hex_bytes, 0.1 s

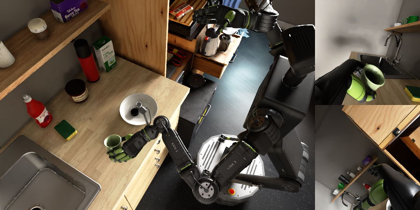R 173 480 670, -82 4 -58, -58 -5 81, 96, tips 15 -12 123, 21 106 124, 4 106 125, -13 107 122, -28 104 102. L -181 866 369, -81 57 11, 31 28 91, 59, tips 15 -10 124, 20 -84 125, 4 -84 125, -12 -82 121, -28 -81 109. Camera 990, 0 83 56, 100 0 0

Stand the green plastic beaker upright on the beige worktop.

8008008008008008000008008008008008008008008008008008008008008008007CE7E681B7FD8667338B9800800800800800800800800800800800800800800800
